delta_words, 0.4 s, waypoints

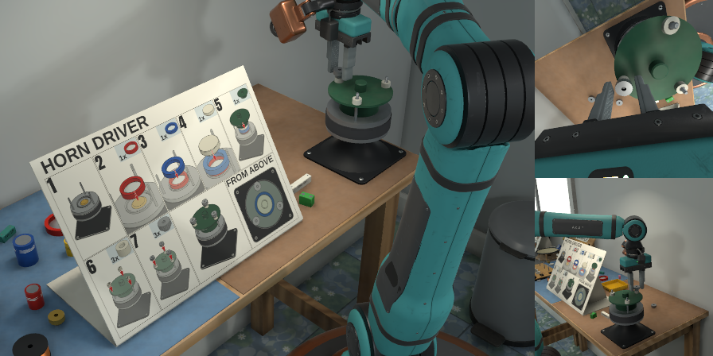R 145 639 1277, 0 100 0, 59 -1 -81, 33. Base. Camera 818, 0 58 82, 100 0 0

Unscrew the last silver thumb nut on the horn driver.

R left 1 cw 63 B500500500
